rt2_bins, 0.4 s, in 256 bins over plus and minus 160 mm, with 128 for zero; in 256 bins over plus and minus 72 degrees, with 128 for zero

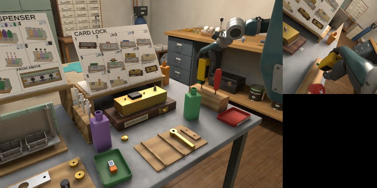R 562 -253 979, 0 6 -100, 100 9 0, 58, tips 15 10 124, 24 84 126, 6 83 126, -10 41 65, -22 40 58. Camera -84 472 1288, 78 -44 -44, -50 -87 -1

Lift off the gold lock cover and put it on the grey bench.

0 128 127 160 128 128 128 101 128 128 128 128 128 128 128 128 128 128 127 129 128 127 129
